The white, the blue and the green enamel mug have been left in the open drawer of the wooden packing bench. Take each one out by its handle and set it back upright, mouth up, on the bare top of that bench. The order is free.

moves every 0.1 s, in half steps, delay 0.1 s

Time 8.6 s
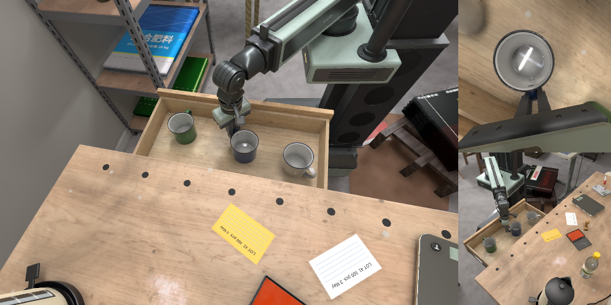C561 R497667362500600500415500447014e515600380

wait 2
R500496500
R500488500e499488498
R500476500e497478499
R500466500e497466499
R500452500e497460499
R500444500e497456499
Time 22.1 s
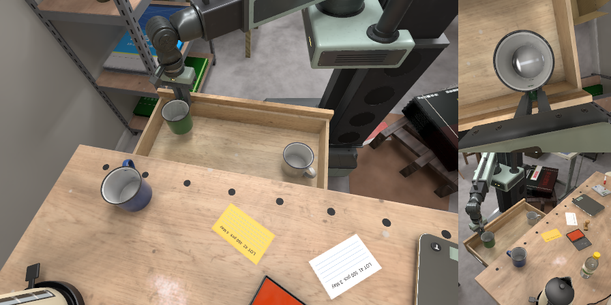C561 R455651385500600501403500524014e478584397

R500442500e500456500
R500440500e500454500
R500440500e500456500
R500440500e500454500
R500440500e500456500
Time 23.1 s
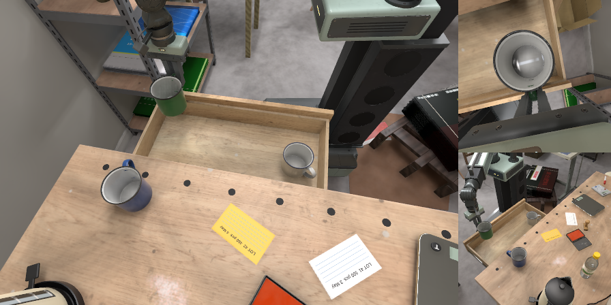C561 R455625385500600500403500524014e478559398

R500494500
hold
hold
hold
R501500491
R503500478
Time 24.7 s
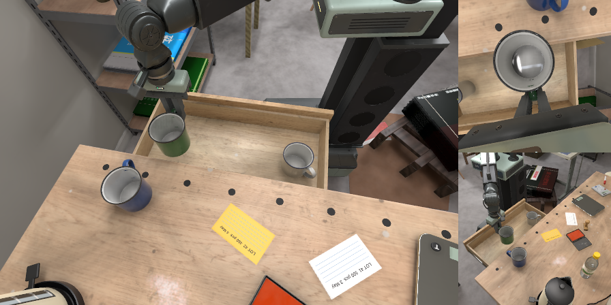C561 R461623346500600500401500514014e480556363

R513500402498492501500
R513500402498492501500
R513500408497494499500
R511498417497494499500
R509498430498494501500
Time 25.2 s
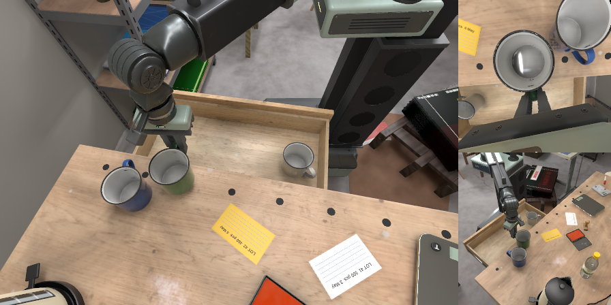C561 R465623320500600501400500507014e482556339

R508500447498496501500
R508500464
R503500478498498501500
R501498489
hold
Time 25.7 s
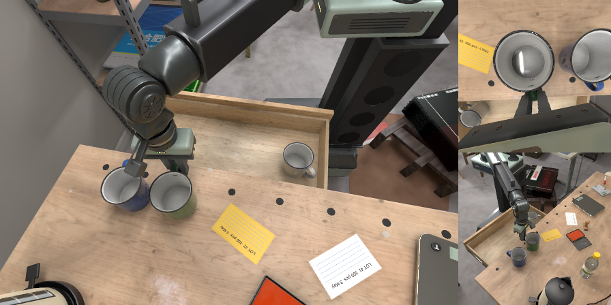C561 R467623307500600500400500503014e483556327

hold
hold
R501504502
R500516500e497516499
R500526500e497528499
R500528500e497528499
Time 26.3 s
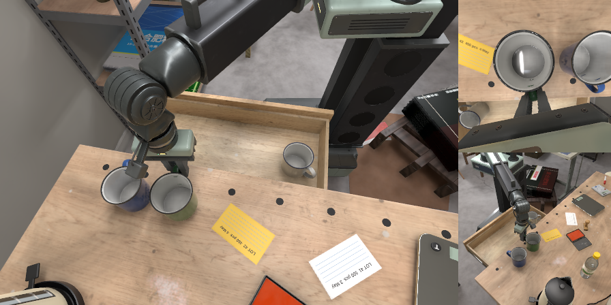C561 R467624307499600500400499503014e483557327

R500516500e497518499
hold
hold
R500502500502500499533
hold
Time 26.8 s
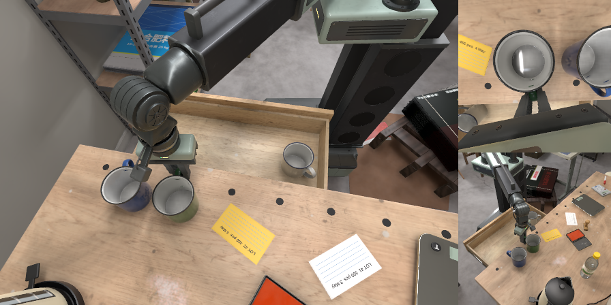C561 R467628307500600499400500503014e483561328

hold
hold
R500498500
hold
hold
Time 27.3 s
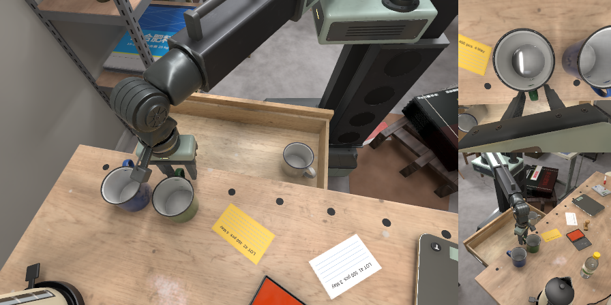C561 R467628307500600500400500503047e483561327

R501498508
R502498518498498501500
R511500536494494500500
R525500553489490499500
R551498555487486500500
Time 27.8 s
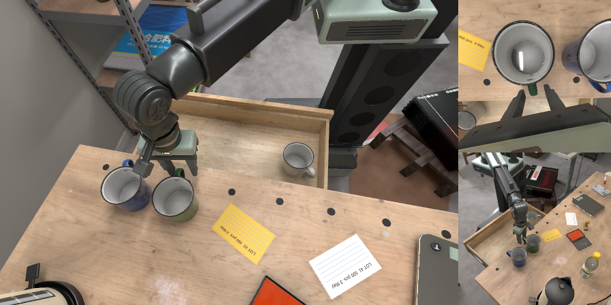C561 R468628311500600498400500501047e484561332

R577496545487482500500
R598496530489480499500
R606496517491480499500
R604498505493480498500
R607498500495478497500
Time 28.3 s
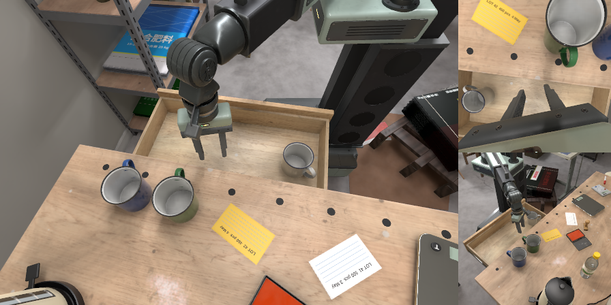C561 R486628321501599488401499487047e503561350

R606498498497478499500
R608500495497480499500
R606500496499480498500
R606500498502478499486
R606500498504478501500
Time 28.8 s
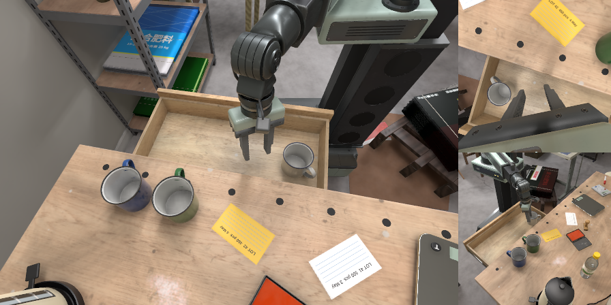C561 R517627321504599485406499466047e526561353

R606500498506478500500
R602500497506478500500
R599500496507478502500
R587502496507480502500
R570502497505484503500
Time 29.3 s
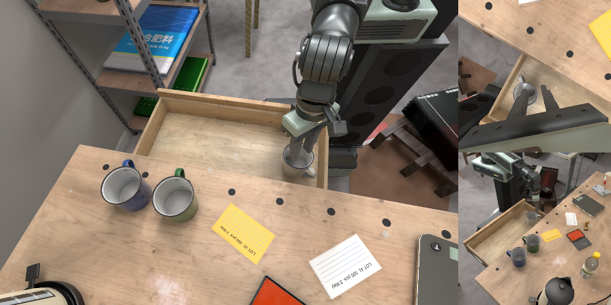C561 R545628320505599491415499448033e550561350

R547500498503490501500
R529500499502494499500
R513500500
hold
hold
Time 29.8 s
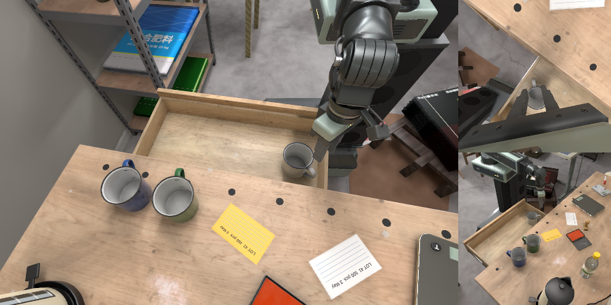C561 R556628320504600494420500440033e560561348

hold
R500502500
R500508500e501510497
R500520500e501522497
R500534500e501534497
R500546500e501542497
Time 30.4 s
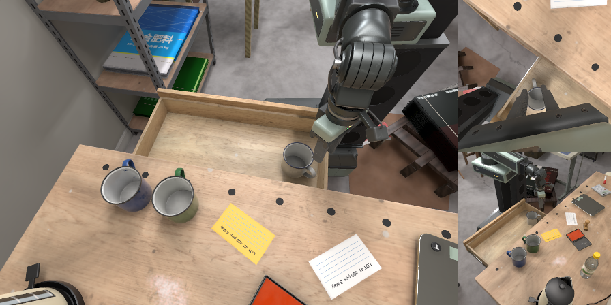C561 R557630320504600494420500440033e560563348

R500558500e501546497
R500560500e501546497
R500556500e501544497
R500558500e501544497
R500560500e501544497
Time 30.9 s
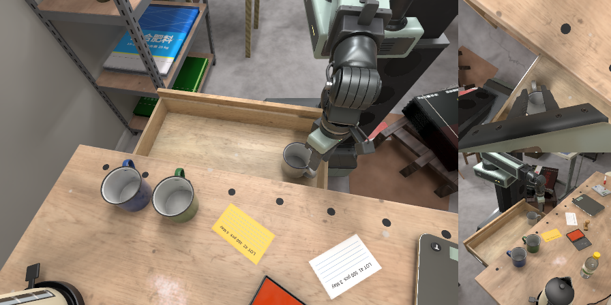C561 R557642320504600495420500440033e560575348

R500558500e499544498
R500558500e499544498
R500558500e499544498
R500556500e499544498
R500558500e499546498
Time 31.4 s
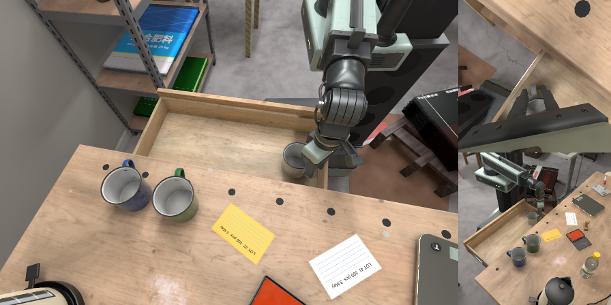C561 R557655320504600495420500440033e560588348

R500558500e499544498
R500552500e500546500
R500540500e498542501
R500526500e500526500
hold
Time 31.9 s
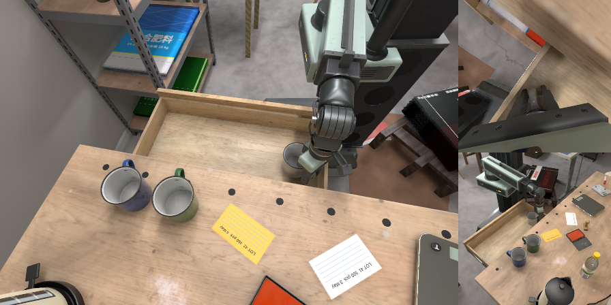C561 R557667320504600494420500440033e560600348

R500498500
hold
hold
R498498501500498500468
hold
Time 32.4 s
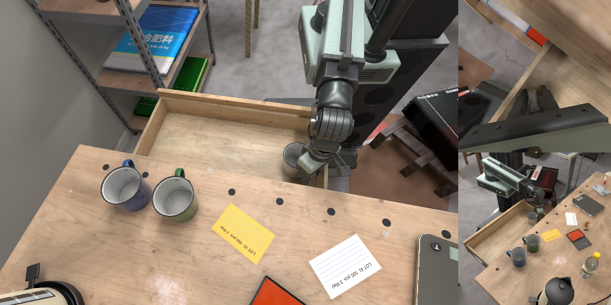C561 R557668320504600494420500440033e560601348

R500500500
hold
hold
hold
R500498500
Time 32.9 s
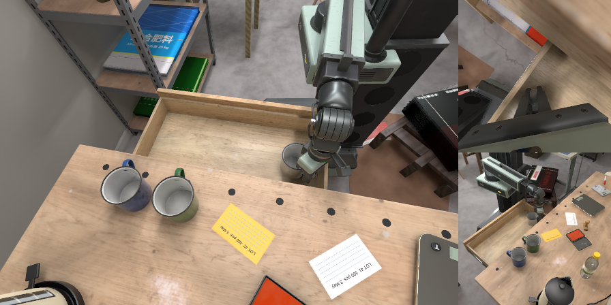C561 R557668320504600495420500440014e560601348

R500490500e501490502
R500478500e501478502
R501464502e502466499
R500454500e502458499
R500444500e500454500
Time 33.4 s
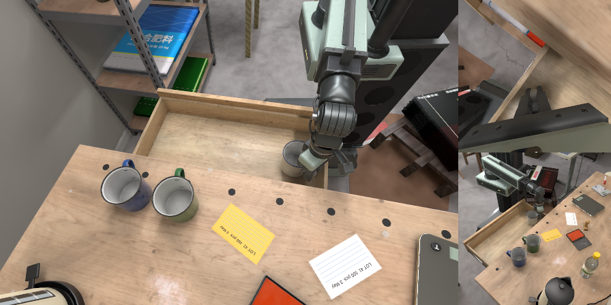C561 R557664320504600494420500440014e560597349

R500438500e500454500
R500442500e500454500
R500440500e500456500
R500442500e501454497
R500440500e500454500
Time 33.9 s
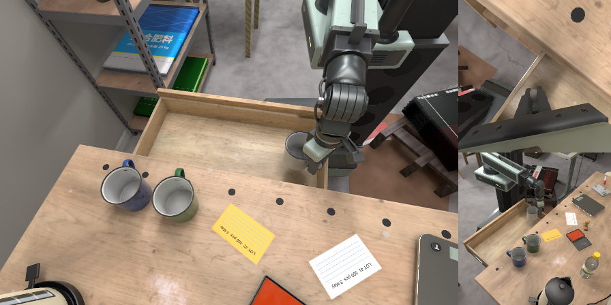C561 R557650320505600494420500440014e560584349

R500440500e502454499
R500440500e500456500
R501442502e502454499
R501440502e500456500
R500440500e500456500
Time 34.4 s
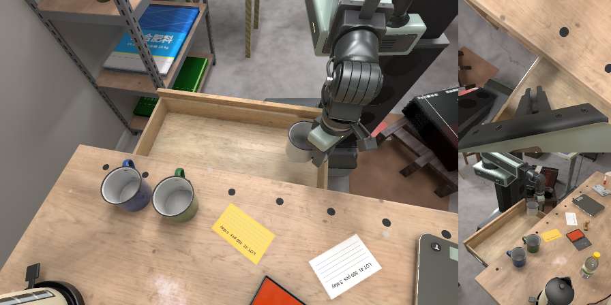C561 R557638320505600494420500440014e560572349

R498442501e499454498
R498442501e501454497
R500450500e501456497
R500460500e503462495
R500476500e501478497
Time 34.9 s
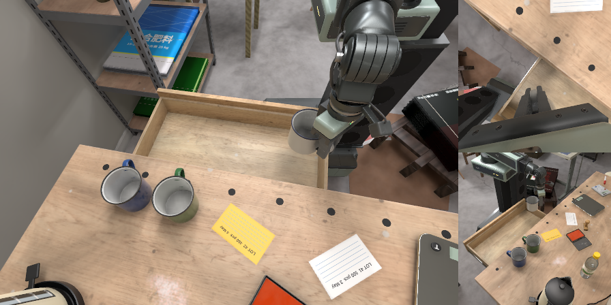C561 R557625320504600494420500440014e560559349

Re501494497
hold
hold
hold
R501500496503498501500
R501500491503492501500
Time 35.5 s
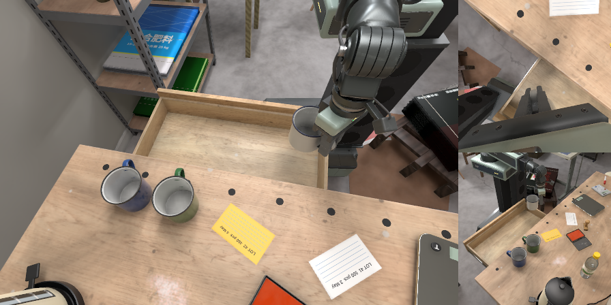C561 R557623320504600494420500440014e560556348

R500500481500484500500
R500500473500478500500
R501500464500470500500
R503500457500464500500
R503500455500464500500
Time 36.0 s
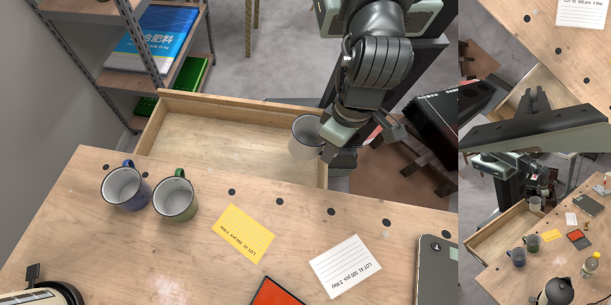C561 R557623314505600495431500427014e560556342

R502500453500462500500
R502500453500462500500
R502500453500462500500
R504500455500462500500
R504500455500462500500
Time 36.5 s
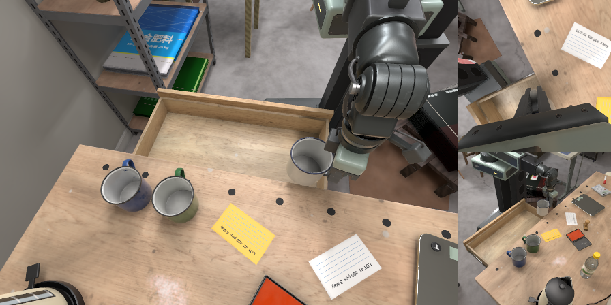C561 R558623301506600498460500408014e559556328

R503500455500462500500
R500500454500462500500
R501500458500466500500
R502500461500470500500
R502500468498474501500
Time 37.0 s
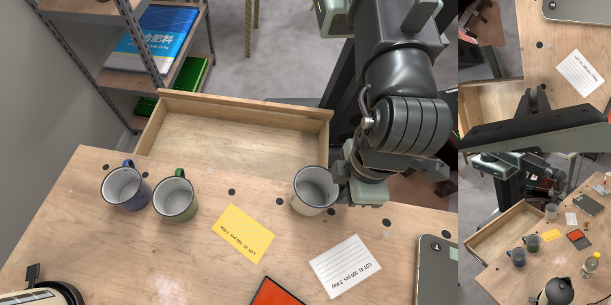C561 R559623289507600500494501400014e559556314

R500500475498478501500
R501500485500486500500
R501500491500492500500
R501500496
hold
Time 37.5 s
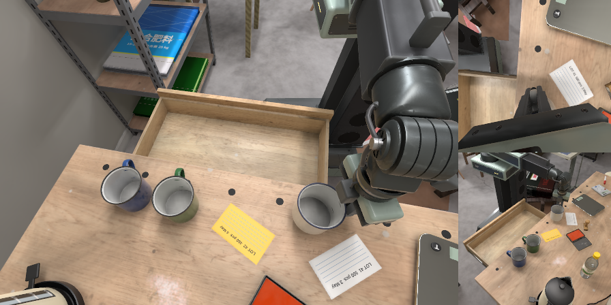C561 R559623283507600501512500401014e559556308

hold
R498504501e502506499
R498516501501500502500e502518499
R500528500e502528499
R500528500e502528499
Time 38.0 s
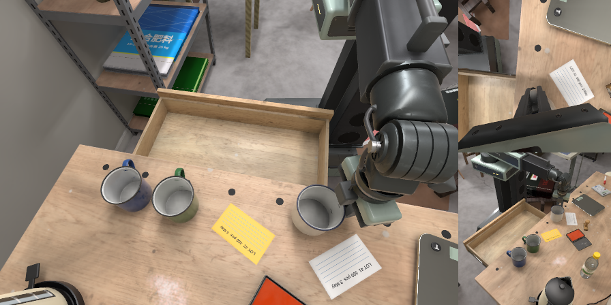C561 R559624283507600501512500401014e559558308

R500514500e500516500
Re500504500
hold
R500500500
hold
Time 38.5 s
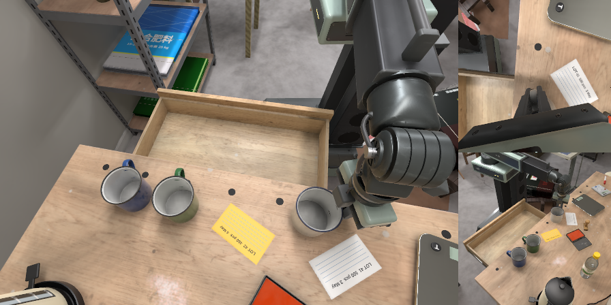C561 R559628283506600501512500401014e559561308

R500502500500500500532
hold
hold
hold
hold
hold
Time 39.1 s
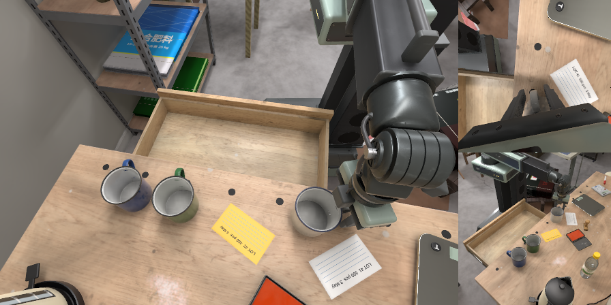C561 R559629283506600501512500401046e559562308

hold
R509498501
R520498504
R539500511500498500500
R553500521
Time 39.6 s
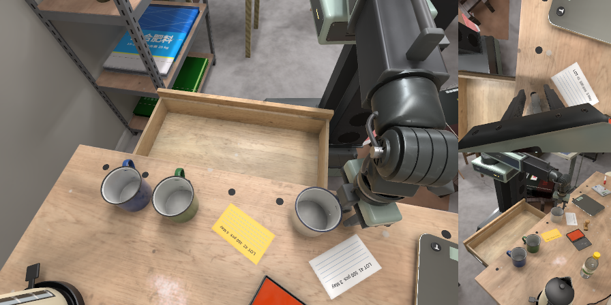C561 R562628284506600501512500401046e561561308

R551500547
R539498571
R525498585
R515500586
R508500577
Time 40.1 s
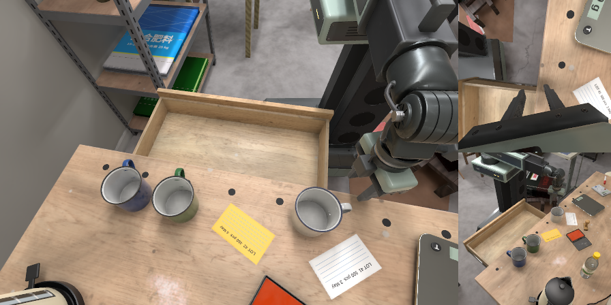C561 R572628300506600501513500401046e571561322

R505500561
R503500543502502499500
R502500525
R500500513
hold
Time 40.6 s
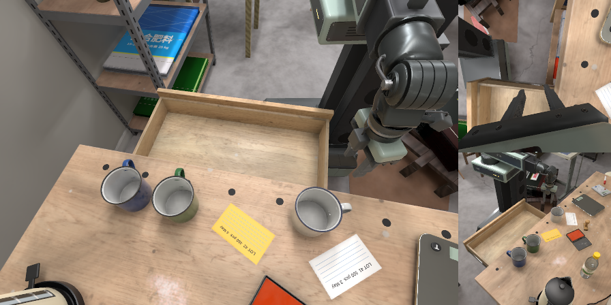C561 R573628312507600501512500401046e572561337

hold
hold
hold
hold
hold
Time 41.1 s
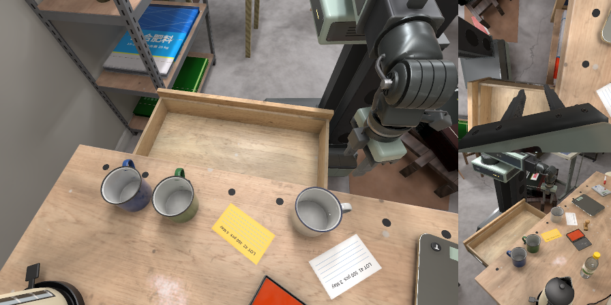C561 R573628313507600501512501401046e572561337

hold
hold
hold
hold
hold
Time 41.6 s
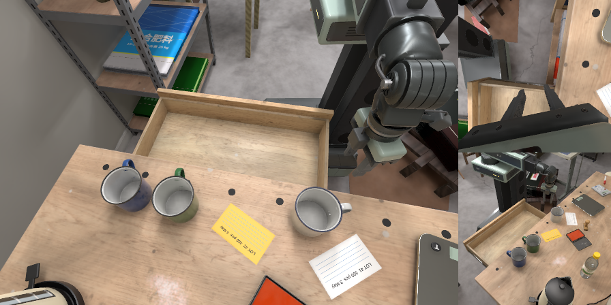C561 R573628313507600501512501401046e572561337

done
